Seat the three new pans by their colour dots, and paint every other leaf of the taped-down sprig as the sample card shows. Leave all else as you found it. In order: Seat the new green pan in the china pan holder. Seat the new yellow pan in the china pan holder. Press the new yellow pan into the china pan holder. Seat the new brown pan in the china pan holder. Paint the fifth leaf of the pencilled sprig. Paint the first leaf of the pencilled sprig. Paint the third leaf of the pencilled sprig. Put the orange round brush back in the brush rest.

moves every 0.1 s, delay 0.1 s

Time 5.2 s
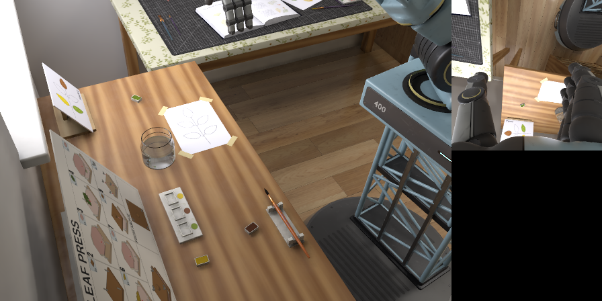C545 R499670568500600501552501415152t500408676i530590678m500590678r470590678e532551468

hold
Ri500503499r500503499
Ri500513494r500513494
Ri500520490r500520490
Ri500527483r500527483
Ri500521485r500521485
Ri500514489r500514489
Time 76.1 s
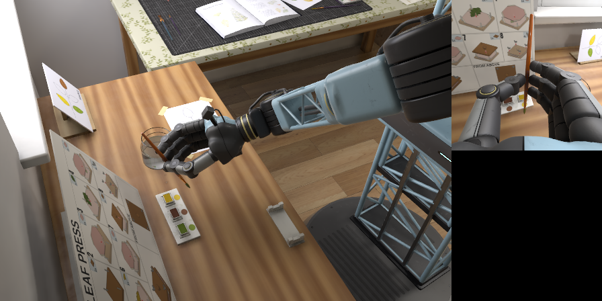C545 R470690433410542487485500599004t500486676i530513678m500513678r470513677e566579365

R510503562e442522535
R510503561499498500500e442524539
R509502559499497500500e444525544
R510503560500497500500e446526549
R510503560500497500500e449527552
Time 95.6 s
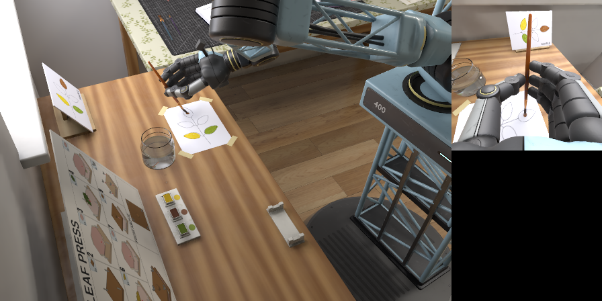C545 R462700512410542490489500599004t500486676i530513678m500513678r470513678e509597432

hold
R501500499
R503499497
R505499494
R506499492
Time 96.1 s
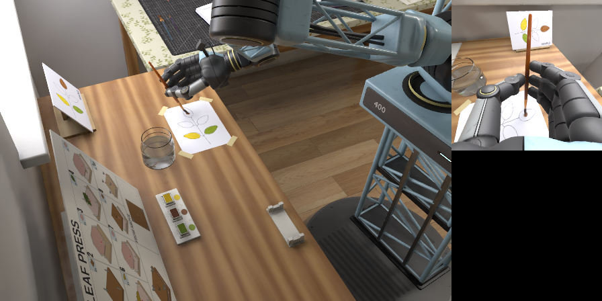C545 R463700511410542490489500599004t500486676i530513678m500513678r470513678e509596432

R505500492
R500500496
R495500501e499502498
R492500504e499502500
R493500505e499501502
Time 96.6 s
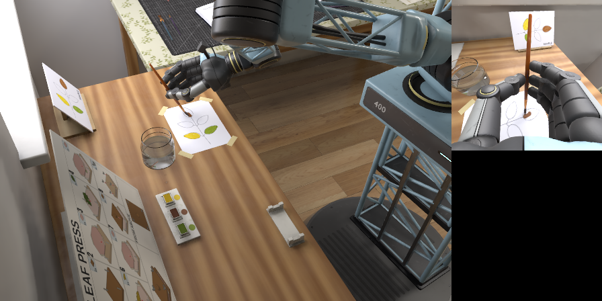C545 R463700509410542490489500599004t500486676i530513678m500513678r470513678e509596430

R495500506e498502504
R495499507e498502504
R496500507
R497500507
R498500507
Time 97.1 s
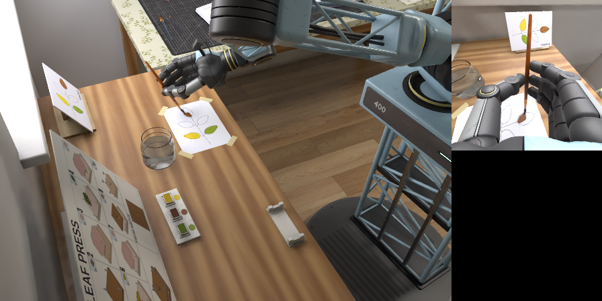C545 R460700512410542490489500599004t500486676i530513678m500513678r470513678e509597432

R498500508
R499500508
R500500508
R501500508
R501500507
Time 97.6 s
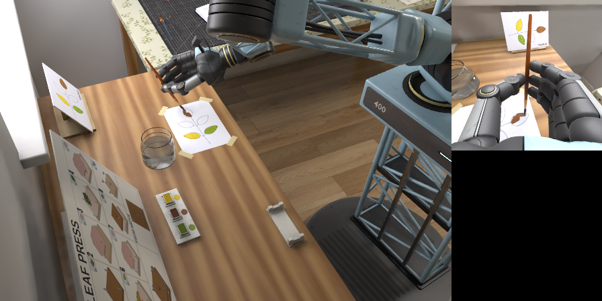C545 R459700517410542490489500599004t500486676i530513678m500513678r470513678e508597435

R503500501e499503500
R505500495e501500495
R506500491e502499492
R506499491e502498492
R505499490e502498493
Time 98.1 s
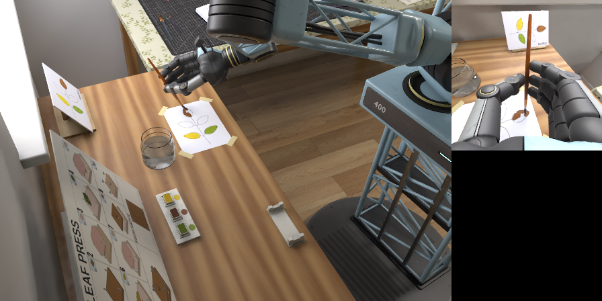C545 R461700516410542490489500599004t500486676i530513678m500513678r470513678e508597435

R505500490e502498493
R505500491e502499493
R504500491
R504500490
R504500491
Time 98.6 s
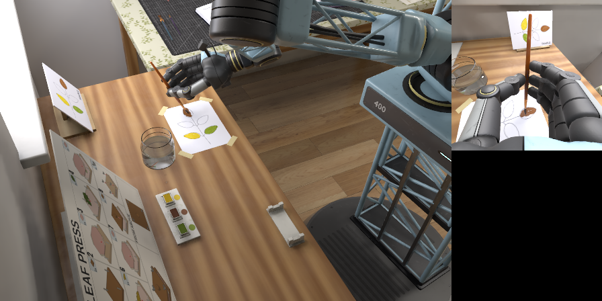C545 R464700511410542490489500599004t500486676i530513678m500513678r470513678e509596431

R503500498
R502500506
R501500509
R500499509
R499499508
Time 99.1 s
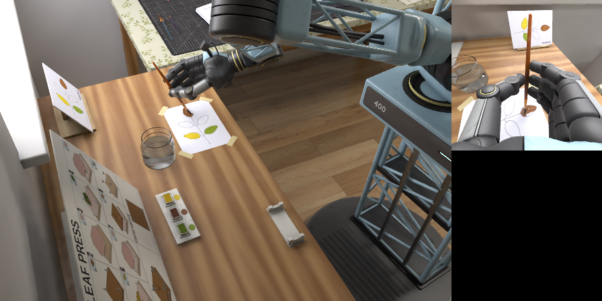C545 R465700511410542490489500599004t500486676i530513678m500513678r470513678e509596432

R498500508e498504505
R497501507e498505503
R496500506e499503505
R495500507e498501503
R494500506
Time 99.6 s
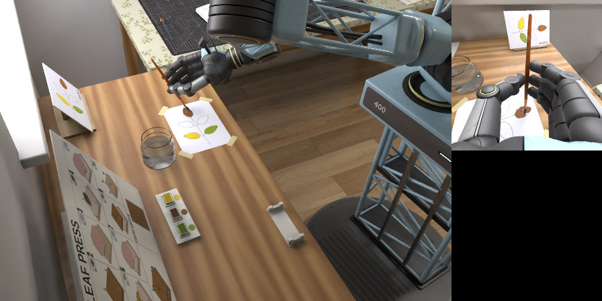C545 R464700515410542490489500599004t500486676i530513678m500513678r470513678e508597435

R494500505
R494500505
R493499505
R494500503
R498500498
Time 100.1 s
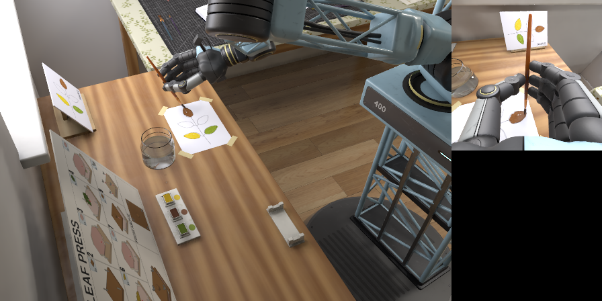C545 R460700518410542490489500599004t500486676i530513678m500513678r470513678e507598437

R502500493
R504499490e503499492
R504500491e502500491
R503500492e502500493
R503499493e502498495
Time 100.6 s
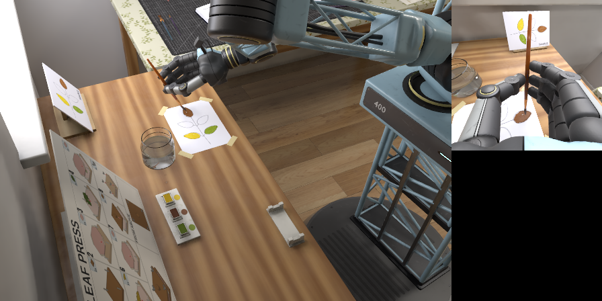C545 R461700514410542490489500599004t500486676i530513678m500513678r470513678e508597434

R504498496e501499496
R504494499e502496499
R500488500e504490499
R496482500e506486497
R492482500
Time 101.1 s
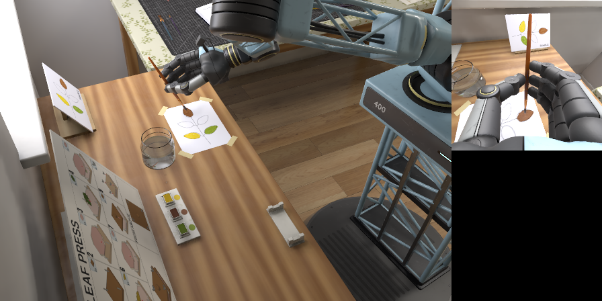C545 R462697513410542490489500599004t500486676i530513678m500513678r470513678e509595432

R490487500
R493493500
R498497500
hold
R500500500
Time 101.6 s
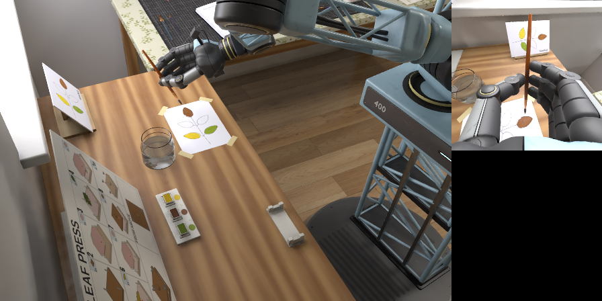C545 R459692513410542490489500599004t500486676i530513678m500513678r470513678e511590431

hold
hold
R498489484500501501500
R495479467500503503500e521477466
R493471452500504504500e531470452
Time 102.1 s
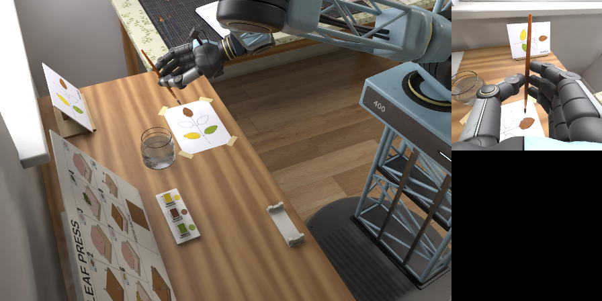C545 R458689509409541491490500599004t500486676i530513678m500513678r470513678e513588429

R493471447500505504500e538467448
R492470447500505505500e543466450
R492471446500505505500e546469453
R492472447500504504500e548472456
R493473448500504504500e549475459
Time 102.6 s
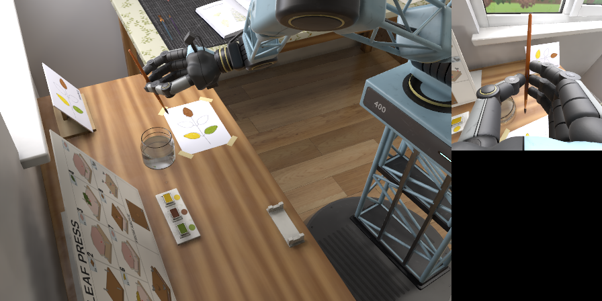C545 R454674482406534499499500600004t500486676i530513678m500513678r470513678e533571404

R494485456500504504500e538488465
R495506470500503503500e515509474
R497519485
R498514495500501501500
hold
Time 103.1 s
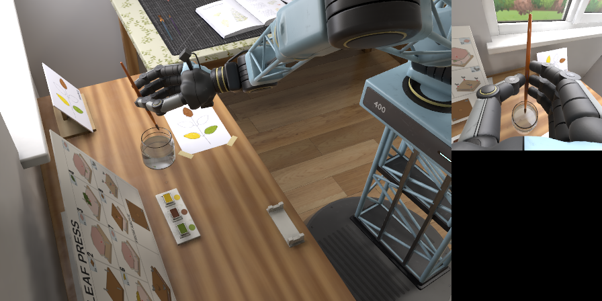C545 R452673465405530503503500600004t500486676i530513678m500513678r470513678e547568388

hold
hold
hold
hold
R499516500t500511495i500494497m500495498
